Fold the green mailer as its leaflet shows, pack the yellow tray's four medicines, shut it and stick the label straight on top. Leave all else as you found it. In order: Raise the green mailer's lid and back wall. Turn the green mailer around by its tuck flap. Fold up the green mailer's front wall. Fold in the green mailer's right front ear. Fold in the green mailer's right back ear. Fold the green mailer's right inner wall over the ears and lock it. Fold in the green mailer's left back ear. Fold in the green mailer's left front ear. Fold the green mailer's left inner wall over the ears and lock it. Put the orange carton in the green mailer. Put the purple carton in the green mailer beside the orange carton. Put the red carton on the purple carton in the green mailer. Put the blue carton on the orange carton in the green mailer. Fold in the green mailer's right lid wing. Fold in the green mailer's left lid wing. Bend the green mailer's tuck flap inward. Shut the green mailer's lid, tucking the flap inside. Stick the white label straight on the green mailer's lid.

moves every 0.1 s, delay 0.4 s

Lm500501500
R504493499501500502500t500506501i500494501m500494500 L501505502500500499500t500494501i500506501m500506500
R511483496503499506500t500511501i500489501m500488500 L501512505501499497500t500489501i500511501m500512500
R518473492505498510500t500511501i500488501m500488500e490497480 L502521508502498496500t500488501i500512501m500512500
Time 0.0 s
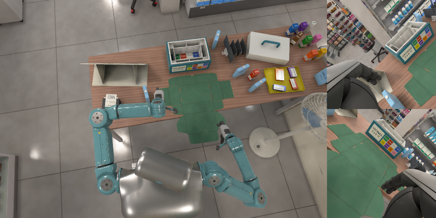C573 R593835312500600500493500600096t515488623i521606624m504606625e619795220 L498786350500600500507500400096t515512623i521394624m504394625e427747315

R523466487507497513500t500512500i500488500m500488500e481509479 L503529510502498494500t500491500m500506500
R522468482509497515500t500512500i500489500m500488500e475516478 L504533512502498493500t500488501i500507501m500503500
R518476478510497516500t500512500i500489500m500488500 L504534512502498493500t500498500i500501500m500503500
R512487474511497515500t500512500i500489500m500488500 L504534512502498493500t500495500i500502500m500502500
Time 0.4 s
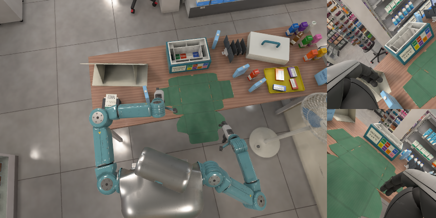C573 R596830311494600503492497600086t515496624i521597626m504598625e618795217 L498789351503600501508501400086t515504624i521403626m504402625e427749316

R506498471512498514500t500511500i500489500m500488500 L504534513503498492500t501482499i500510500m500507500
R500509470514498513500t500503500i500498500m500499500 L503534513503498492500t500501500i500500499m500502500
R495518470515498512500t501516497i500489498m500495498 L503533512502498493500i500499499m500501500e497521498
R490527472515499510500t500502500i500497500m500497500e449519487 L504533512502498493500e499520497
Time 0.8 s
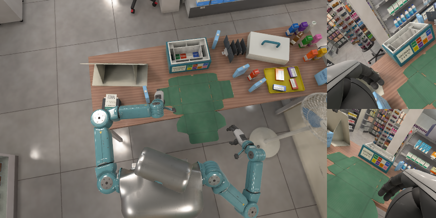C573 R604818303473595516490481598058t515510624i521583626m504583625e608799208 L501803356512599504511502401071t515495625i521410626m504408625e425758316

R487534474516499509500t500502500i500497500m500498500e449517492 L504534513503498493500e500523497
R484539478517499507500t501512497i500491498m500494499 L504534513503498493500e500525496
R481544483517498506500t500498500i500501500m500499500 L504534512502498493500e501525495
R479547489517498505500e473512507 L504534512502498492500e503524494
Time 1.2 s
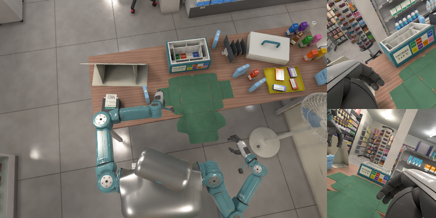C573 R602822291456583534493459591036t516523624i521572625m504575624e589808199 L503817362523597507514504401067t515493625i521412625m504411625e424769316

R478548494518498504500t499492502e488506505 L504534512503498492500e504523494
R478549500518498502500e501507508 L504534512503498493500
R478549507518498501500i500501500m500501500e504516520 L504534513502497493500
R478549514518497500500e504524534 L504534513502497493500
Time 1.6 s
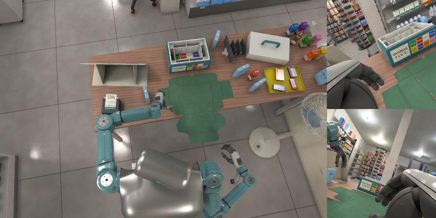C573 R595839284447566553498437577029t516526623i521569625m504571624e568817199 L505832367532594511518505402069t515495625i521411625m504411625e424779314

R479548520518496499500 L504534512503498493500
R482541521515497499500 L503530510503498493500
R486531519511497499500 L503524508502498495500
R491520512506498499500 L502514506501499497500
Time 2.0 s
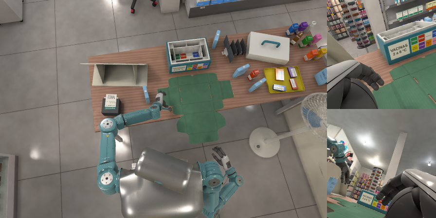C573 R585859285443547567499418557037t515520625i521573625m504573625e566821204 L507846373542590515522506403069t515495625i521411625m504411625e426788311

R497509505502499499500
L500501500
R500500500
hold
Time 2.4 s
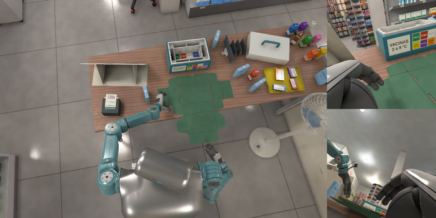C573 R578874294440533573496408538038t515520625i521573625m504573625e569831223 L509858377548585519525507403069t515495625i521411625m504411625e431797308

R500500503
R499500507
R498500513
R498500517
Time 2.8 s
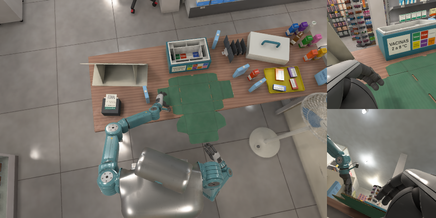C573 R577875295440532573495407537038t515520625i521573625m504573625e570832226 L509858377549585519525507403069t515495625i521411625m504411625e432799307

R498500520
R497500521
R497500518
R498500514
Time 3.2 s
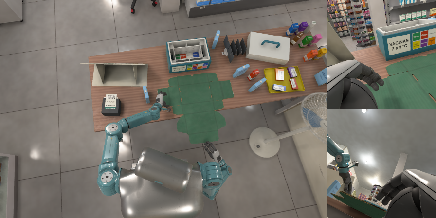C573 R577875298440533573495407537038t515520625i521573625m504573625e570833228 L509858377549585519525507403069t515495625i521411625m504411625e432799307

R499500508
R500500504
hold
hold
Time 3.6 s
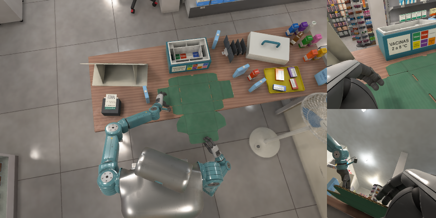C573 R576875307440533573495407537038t515520625i521573625m504573625e570834233 L509858377549585519525507403069t515495625i521411625m504411625e432799307

Rt500502500
Rt500506500i500495500m500496500
hold
Rt500505500i500495500m500496500
Rt500505500i500495500m500496500
Rt500505500i500495500m500496500
